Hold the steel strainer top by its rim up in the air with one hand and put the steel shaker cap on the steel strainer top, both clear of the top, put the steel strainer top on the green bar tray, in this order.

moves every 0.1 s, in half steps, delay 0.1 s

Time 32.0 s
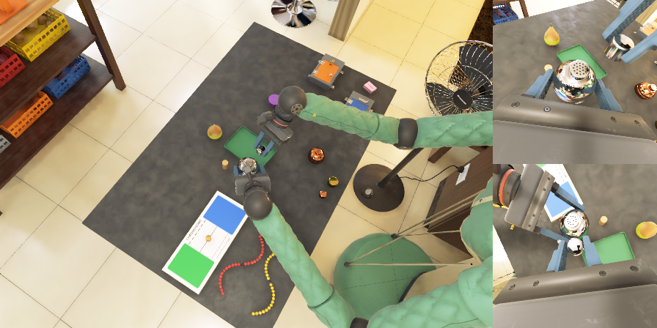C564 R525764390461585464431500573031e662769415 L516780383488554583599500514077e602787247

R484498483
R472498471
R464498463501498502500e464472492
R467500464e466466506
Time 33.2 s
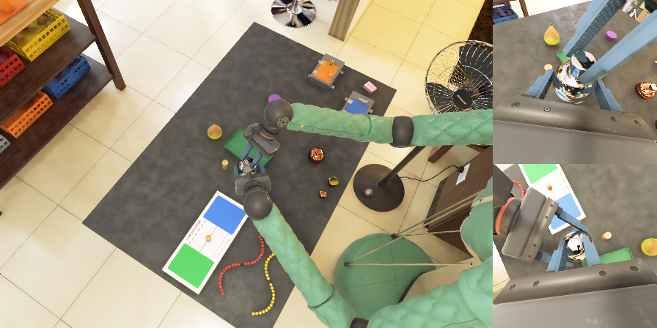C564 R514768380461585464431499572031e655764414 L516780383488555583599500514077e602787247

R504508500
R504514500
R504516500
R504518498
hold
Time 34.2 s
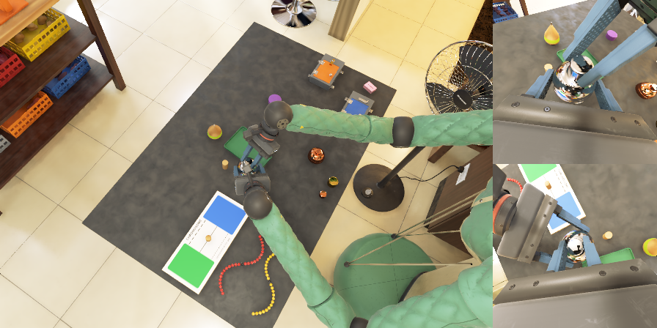C564 R514770380461584463431499572031e655764414 L516781383488555583599500514077e602787247

R504498498
R504494498
R504492500
R503492501
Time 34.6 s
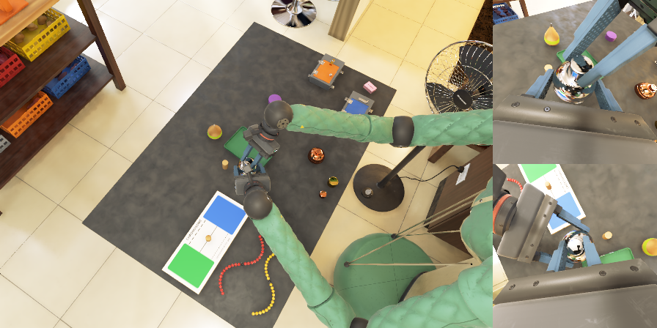C564 R515769380461585464431499572031e655764414 L516780383488554583599500514077e602787247

hold
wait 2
R504494500500500500519
hold
hold
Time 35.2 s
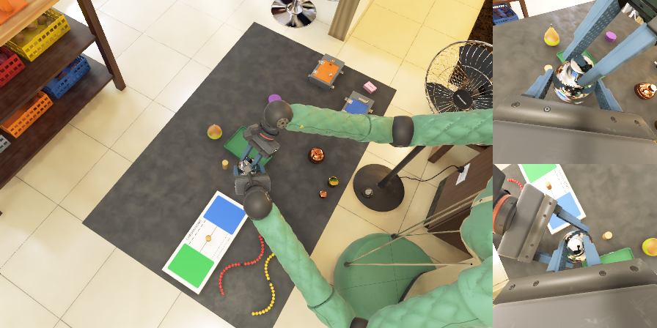C564 R515769380461585464431499572034e655764414 L516780383488554583599500514077e602787247

R503496501
R506494504
R516490511
R531482526e511504510 L505496507
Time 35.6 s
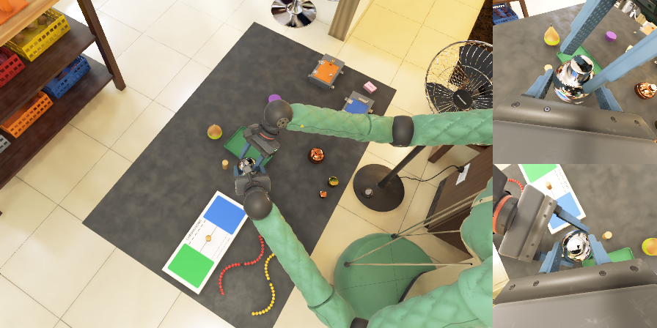C564 R515769381461585464431499572050e656764415 L516780383488554583599500514077e602787247

R547472543e520508522 L506500519
R561468554e530510535 L508506538500496500500
R570468561e540512542 L510514563500492500500
R578472564e547512543 L511520582501492502500
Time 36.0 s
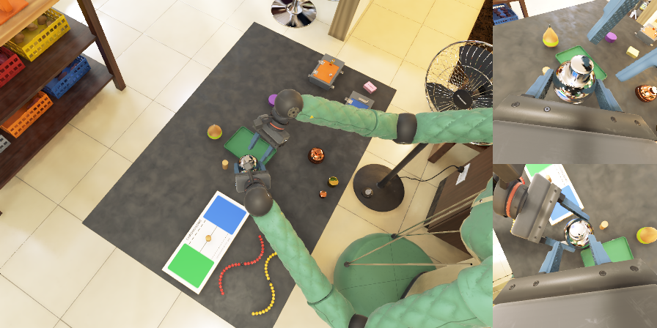C564 R526763391461585464431499572050e665768423 L517781389487554583599500516077e603789254

R579476562e551512541 L513522590501490502500
R575480559e548512540 L513526590500490500500
R574482555499500498500e546510537 L513530590500490500500
R558484545 L510540574500492500500
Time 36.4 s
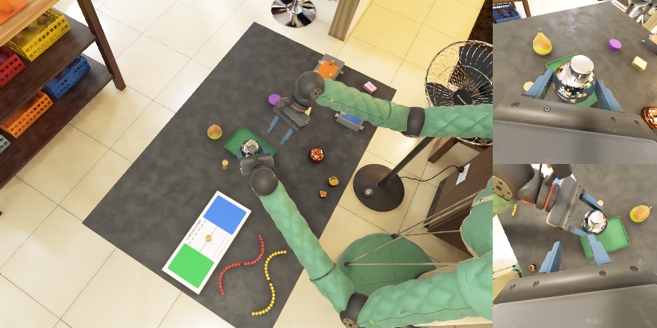C564 R542759404461585464431499572050e677771432 L519788409481554582597500522077e606793272

R541488528 L510554553501494502500
R522494516 L506564528
R511496504 L505564511500498500500
L502550499e510504513
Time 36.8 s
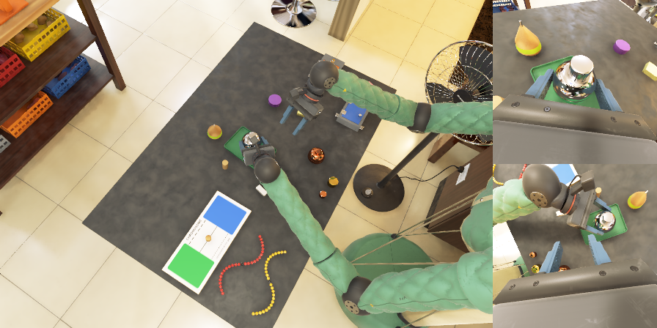C564 R550757410461585463431500572050e681772435 L520800419478554581597500526077e610795277

L504534498
R503496501 L503514501
L503502501
hold
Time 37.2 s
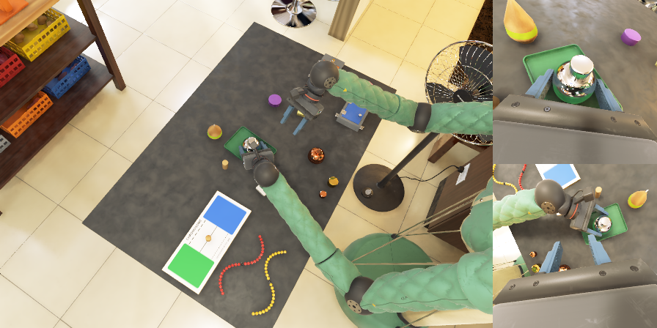C564 R550757410462585463431500572050e681772435 L520807420478554581596500526077e612795278

hold
hold
R503496501
L502496499500500500514
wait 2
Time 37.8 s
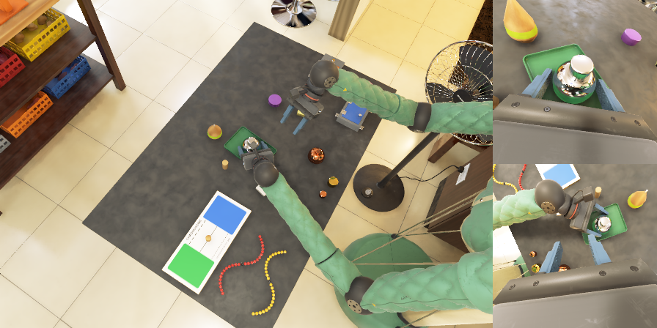C564 R550757410462585463431500572050e681772435 L520807419478554581596500526091e612795278

hold
L504490498
L505482496
L506466489
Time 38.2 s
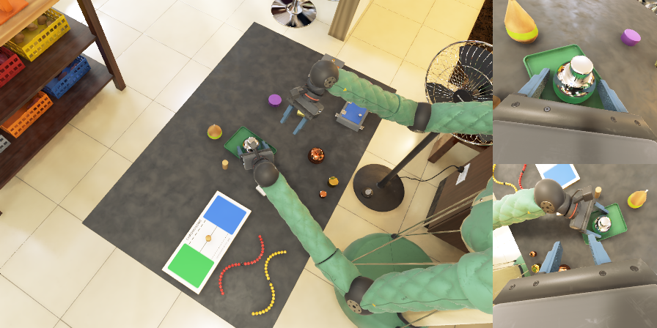C564 R550757410462585463431500572050e681772435 L520806419478554581596500526091e612795277

R504498498 L508448479
L513438464
L517434449
L517438445e498498466
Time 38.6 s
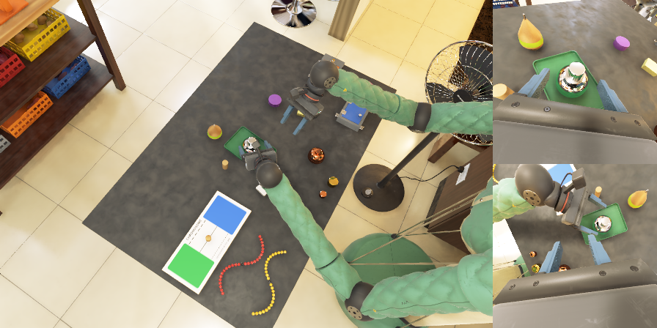C564 R550757410462585463431500572050e681772435 L522794411478554581596500527091e611795270

L515444450e498498470
L515456459e495496474
L510470474e494496485
L505480487e494496496
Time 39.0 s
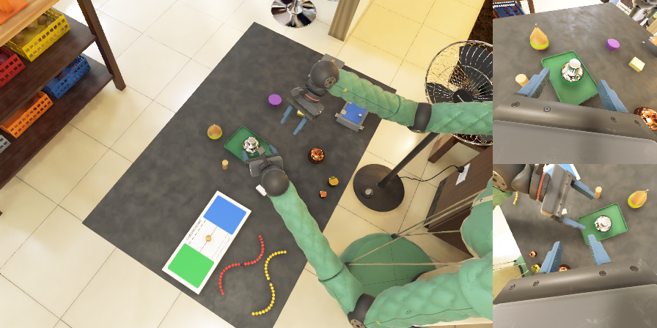C564 R550757410462585463431500572050e681772435 L525784402478554581596500526091e612794264

R503496501 L504492494e494498502
L504496498
hold
hold
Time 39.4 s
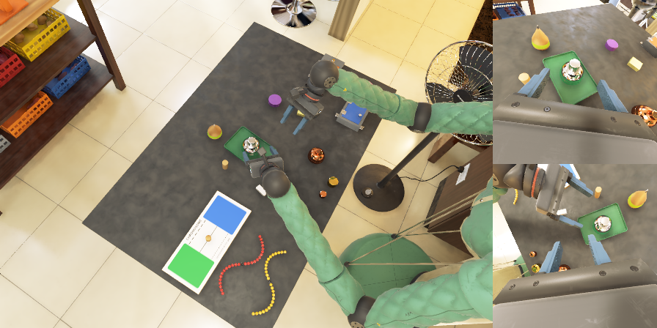C564 R550757410462585463431500572050e681772435 L525784401478554581596500526091e612794263

hold
hold
hold
hold
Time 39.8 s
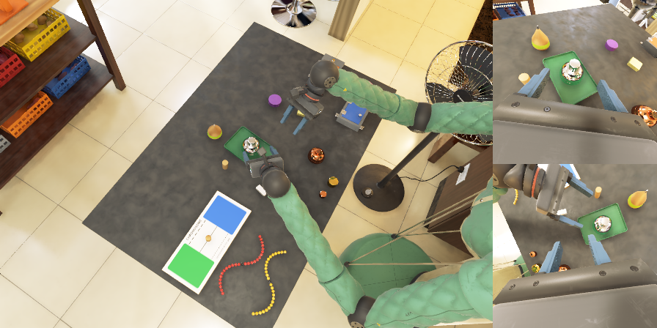C564 R550757410462585463431500572050e681772435 L525784401478554581596500526091e612794263

hold
hold
hold
hold
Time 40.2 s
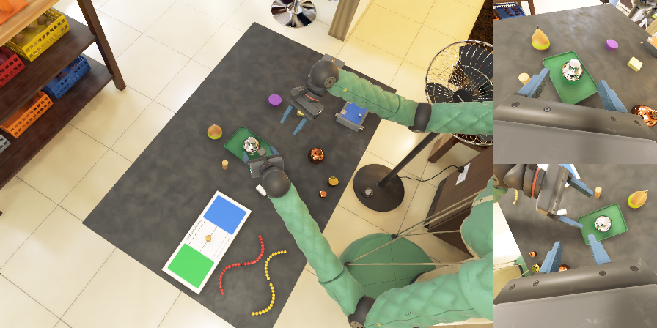C564 R550757410462585463431500572050e681772435 L525784401478554581596500526091e612794263

done
